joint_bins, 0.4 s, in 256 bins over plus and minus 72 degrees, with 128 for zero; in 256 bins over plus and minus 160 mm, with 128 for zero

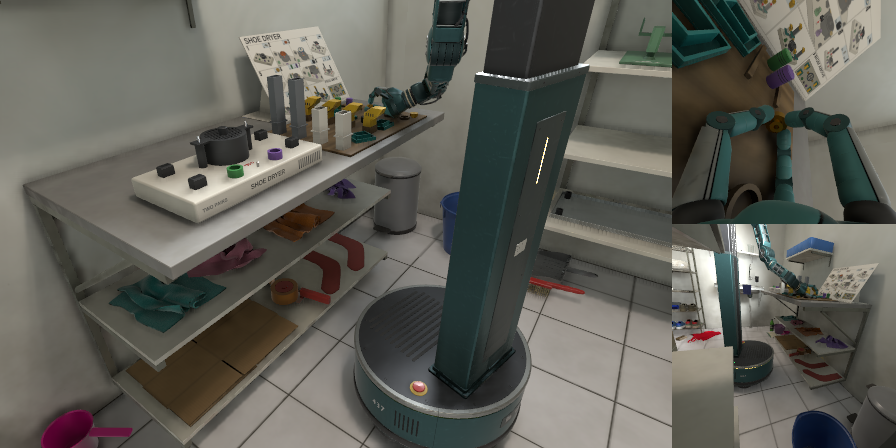R joints 48 17 48 64 -77 -36, 535 -204 835, 97 1 -23, 12 -87 49, 19, tips 0 -22 152, 9 5 147, -18 11 151. Torso joints 743. Base. Camera -515 821 1199, 67 -54 -50, -64 -77 -2

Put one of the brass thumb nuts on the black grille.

128 128 128 128 128 128 37 128 120 131 129 129 129 121 135 132 128 128 128 128
